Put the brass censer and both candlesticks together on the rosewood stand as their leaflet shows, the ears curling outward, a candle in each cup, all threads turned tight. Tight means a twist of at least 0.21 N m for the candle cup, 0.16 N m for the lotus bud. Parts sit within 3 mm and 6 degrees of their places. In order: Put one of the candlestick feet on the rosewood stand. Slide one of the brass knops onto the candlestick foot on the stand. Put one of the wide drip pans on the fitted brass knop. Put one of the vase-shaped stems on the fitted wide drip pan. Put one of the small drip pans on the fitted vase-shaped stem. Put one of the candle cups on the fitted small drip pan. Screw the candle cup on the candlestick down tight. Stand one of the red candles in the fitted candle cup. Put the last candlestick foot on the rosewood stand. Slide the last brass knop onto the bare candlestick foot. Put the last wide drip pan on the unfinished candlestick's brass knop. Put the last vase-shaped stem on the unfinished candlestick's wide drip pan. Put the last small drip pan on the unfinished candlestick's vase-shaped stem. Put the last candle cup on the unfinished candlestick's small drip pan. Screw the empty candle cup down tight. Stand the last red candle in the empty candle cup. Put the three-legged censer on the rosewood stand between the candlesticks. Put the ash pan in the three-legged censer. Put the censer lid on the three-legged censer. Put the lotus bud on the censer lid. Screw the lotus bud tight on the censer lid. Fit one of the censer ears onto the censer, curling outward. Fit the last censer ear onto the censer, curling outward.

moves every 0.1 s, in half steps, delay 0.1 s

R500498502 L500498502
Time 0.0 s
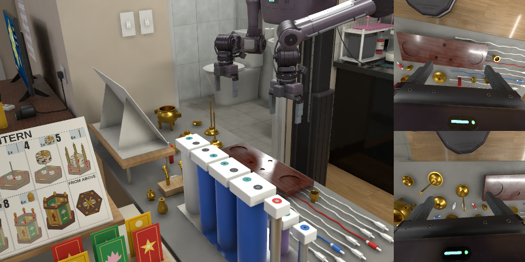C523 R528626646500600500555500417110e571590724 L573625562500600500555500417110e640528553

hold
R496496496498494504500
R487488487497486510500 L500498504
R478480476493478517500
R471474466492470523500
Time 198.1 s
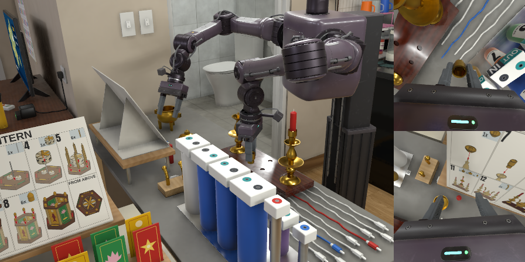C523 R466631600471587460419500558068e532557686 L537644532500600499456500410028e562551466

L452446578502506502500e450444574
L454446576500506500500e456446578
L454444578500506500500e462454577
L461448583502506500500
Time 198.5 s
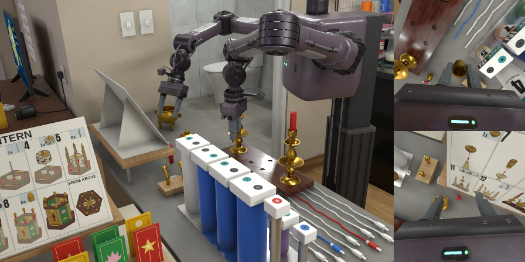C523 R466631600471587460419500558068e532557686 L526632549500600499452500412028e550538482

L471454589500508500500
L487462593500508502500e471478585
L502470598502506502500e483464592
L520480599502506500500e487472591
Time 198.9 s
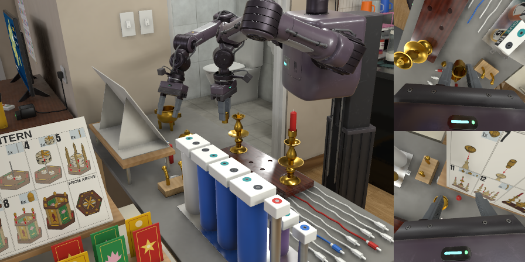C523 R466631600471587460419500558068e532557686 L521623570500600500448500415028e543531500

L534488598500506500500e487490587
L540494595500506502500e489502583
L541498587502506502500e492506579
L536502571502506500500
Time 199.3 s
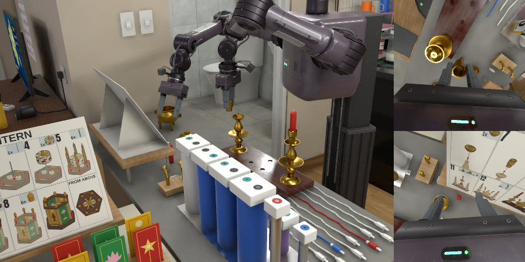C523 R466631600471587460419500558068e532557686 L527621592500600500444499417028e540528520

L526504552
L516514529500502500500
L509522513
L506516504
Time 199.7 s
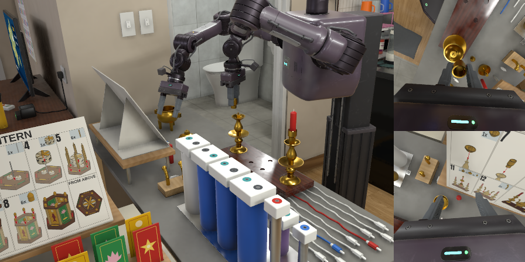C523 R466631600471587460419500558068e532557686 L532624602500600499442499419028e539529531

hold
hold
hold
hold
hold
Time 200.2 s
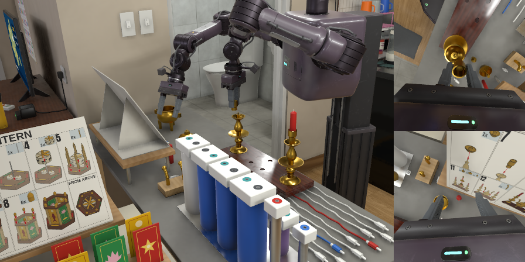C523 R466631600471587460419500558068e532557686 L532625602500600500442500419028e539531532

L502498496
hold
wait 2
L510498499
L518498503
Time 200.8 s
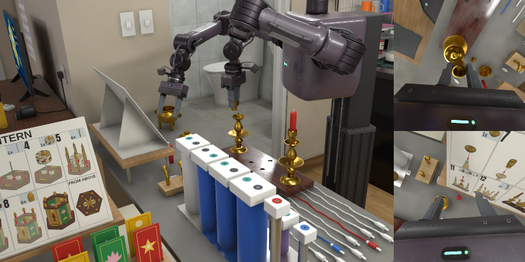C523 R466631600471587460419500558068e532557686 L532625602500600500442500419028e539531532

L522504504
L520508504
L514514501
L508518499
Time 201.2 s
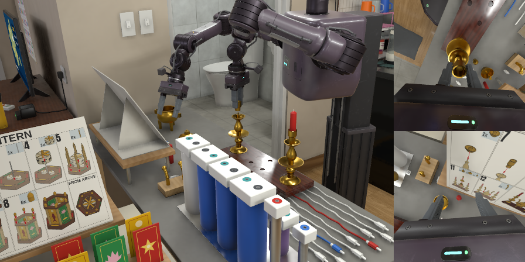C523 R466631600471587460419500558068e532557686 L536627603500600500442500419028e538531533

L504516498
L502510498
L502504498
R504498498
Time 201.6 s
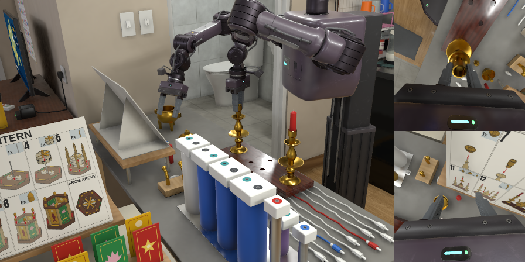C523 R466631600471587460419500558068e532557686 L536630603500600500442500419028e537533534

hold
hold
L502500498500546500500e506486505
L502500498500592500500
L504500498500606500500e517468511
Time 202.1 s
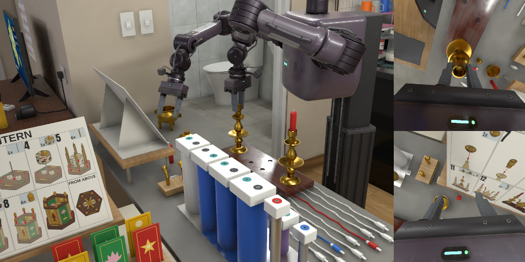C523 R466631600471587460419500558068e532557686 L536630603500600500424500435028e538532534

L504500498500606500500
L502500498500606500500e519470515
L502500498500608500500
L504500498500608500500
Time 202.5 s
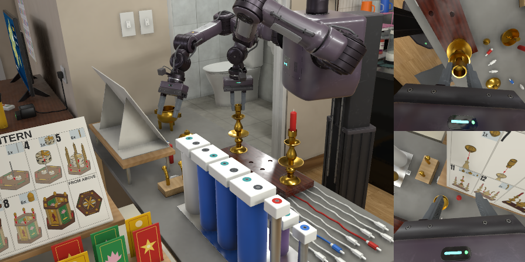C523 R466631600471587460419500558068e532557686 L536630603500600500401500510028e542525536

L502500498500608500500e524472518
L502500498500606500500
L502500498500606500500e509490511
L502500498500608500500e498502504
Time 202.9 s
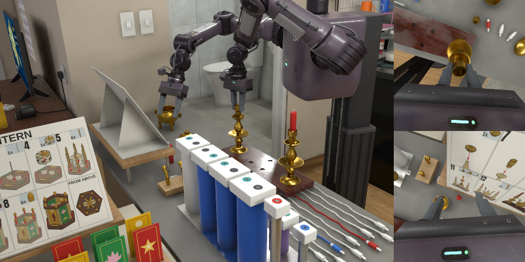C523 R466631600471587460419500558068e532557686 L536630603500600500439500580028e547519539

L502500498500608500500e498504504
L502500498500608500500e498504504
L502500498500606500500e498504502
L502500498500606500500e498504504
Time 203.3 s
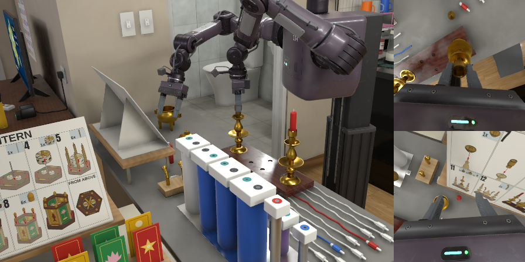C523 R466631600471587460419500558068e532557686 L536630603500600500517500599028e547518540

L502500498500608500500e498504504
L502502498500608500500e498504502
L502502498500608500500e502500506
L502502498500606500500e498502504
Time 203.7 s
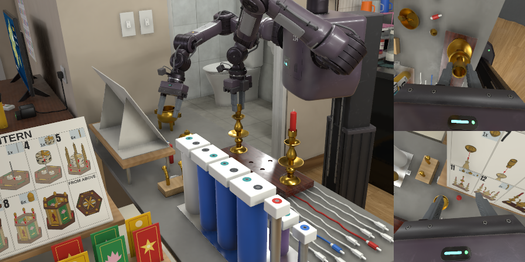C523 R466631600471587460419500558068e532557686 L536630603500600500584500555028e547518540

L502502498500606500500e494508500
L502502498500608500500e498504502
L502502498500608500500e498504502
L502502498500608500500e494508500
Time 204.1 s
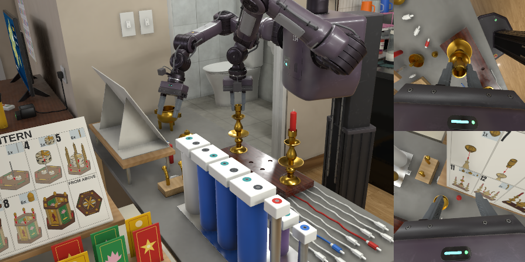C523 R466631600471587460419500558068e532557686 L536630603500600500597500477028e547518540

L502502498500608500500e498504502
L502502498500608500500e498504502
L502502498500606500510e500500504
L502502498500606500500e500500504
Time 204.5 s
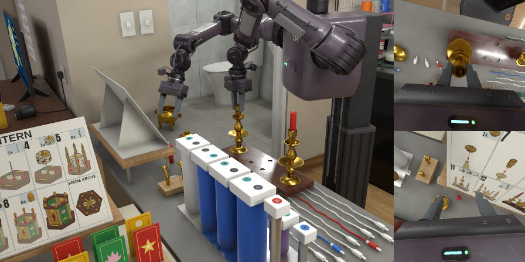C523 R466631600471587460419500558068e532557686 L536630603500600500549500413028e547519540

L504502498500600500500e500500504
L504502498500562500500
L502502498500522500500
hold
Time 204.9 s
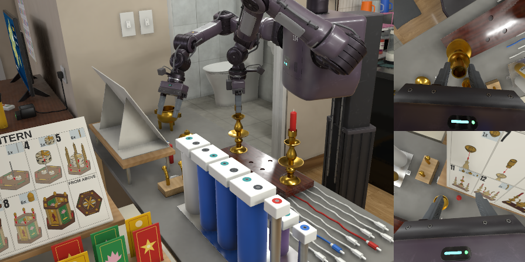C523 R466631600471587460419500558068e532557686 L536631603500600500494500400038e548518540

hold
L504498500
hold
hold
hold
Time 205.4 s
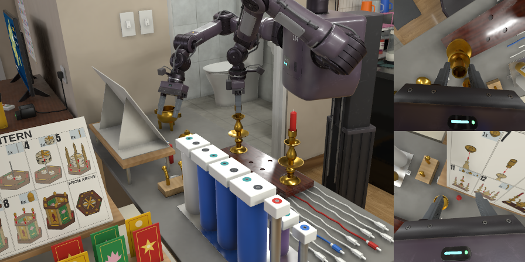C523 R466631600471587460419500558068e532557686 L536631603500600500493500400038e548518540

L502498498500454500500
L502496498500410500500
L502498498500396502500
L502498498500394502500
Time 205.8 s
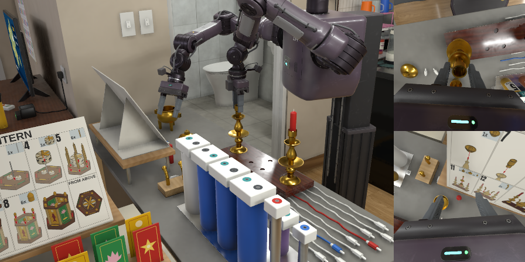C523 R466631600471587460419500558068e532557686 L536630603500600500536500407038e545520539

L502498498500394500500
L504498498500394500500
L504500498500394500500
L504500498500394500500
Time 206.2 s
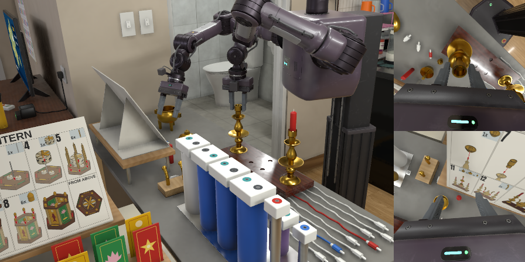C523 R466631600471587460419500558068e532557686 L536630603500600500592500462038e541527536

L502500500500394502500
L502498500500394502500
L504498498500394500500e490526495
L504500498500396500500e498506500
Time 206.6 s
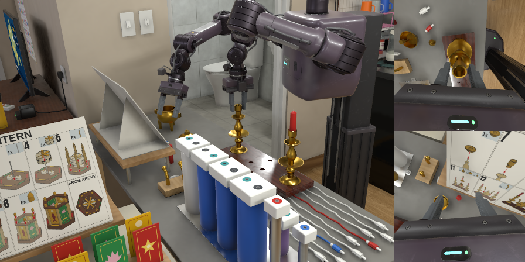C523 R466631600471587460419500558068e532557686 L536630603500600500591500541038e537534534

L502500498500394500500e500502502
L502498498500394500500e500500502
L502498500500394500500
L504500498500394502500e500500502
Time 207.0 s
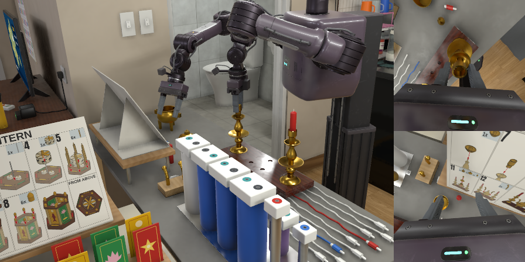C523 R466631600471587460419500558068e532557686 L536630603500600500534500594038e537535533

L504500498500394500500
L502498498500394500500e502496502
L502498498500394500500
L504498498500396500500e502496504
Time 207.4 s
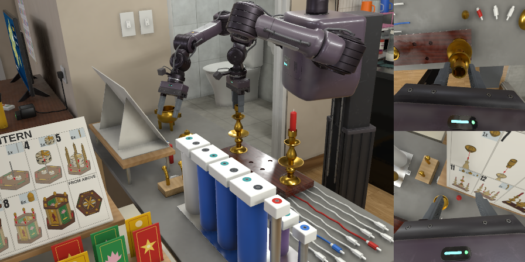C523 R466631600471587460419500558068e532557686 L536630603500600500455500590038e536536533

L504500498500394500500e500498502
L502498498500394500500e502496504
L502500500500394500500e498506502
L502500498500394500500e500500500
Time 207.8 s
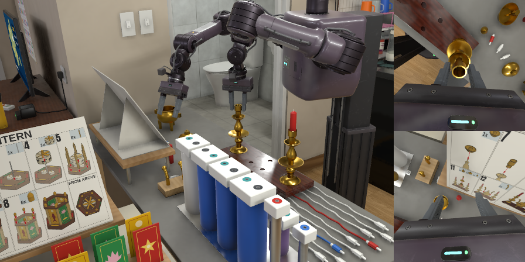C523 R466631600471587460419500558068e532557686 L536630603500600500404500530038e537535533

L504498498500394500500e500502500
L504498498500394500462e498508500
L504498500500394500500
L502498498500402500500e500500502
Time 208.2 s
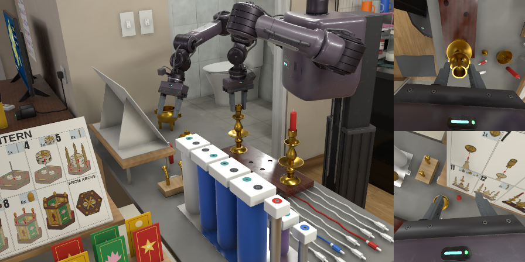C523 R466631600471587460419500558068e532557686 L536630603500600500413500451038e536536533

L502500498500440500500
L502500500500488500500
L504500500500542500500e506484505
L502500498500586500500
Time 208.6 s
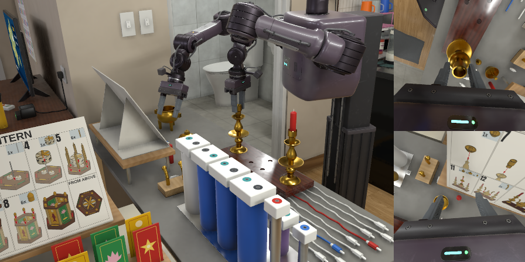C523 R466631600471587460419500558068e532557686 L536630603500600500431500428038e536536533

L502500498500604500500
L502498498502608500500
L502498498502608500500
L504498500500608500500
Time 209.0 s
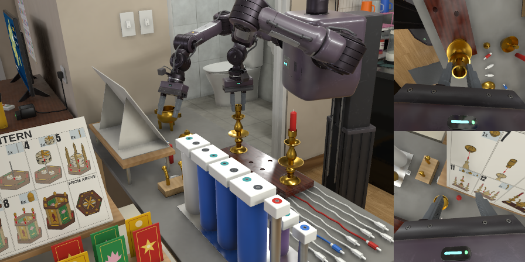C523 R466631600471587460419500558068e532557686 L536631603500600500400500498028e539531535

L504498500500608500500
L502498498502608500500
L502498498502608500500e521470512
L502498498500608500500
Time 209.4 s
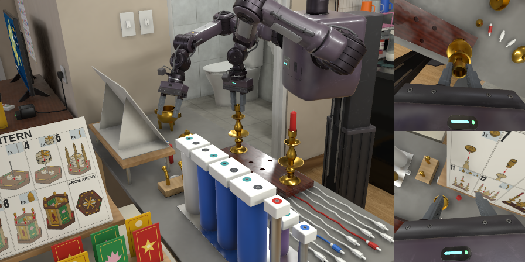C523 R466631600471587460419500558068e532557686 L536631603500600500430500572028e542525537

L502498498500606500500
L502498498500606500500
L502498498500608500500e504494506
L502500498500608500500e494506498
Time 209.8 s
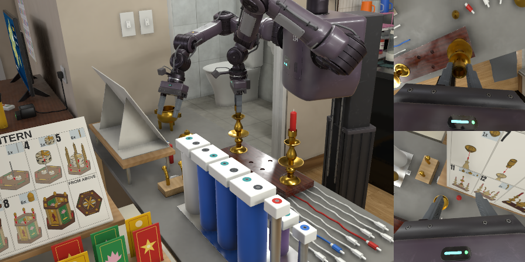C523 R466631600471587460419500558068e532557686 L536631603500600500505500600028e547519540

L502500498500608498500e498502502
L502500498500608500500e500502502
L504500498500608500500e496506500
L502500498500608500500e498502502
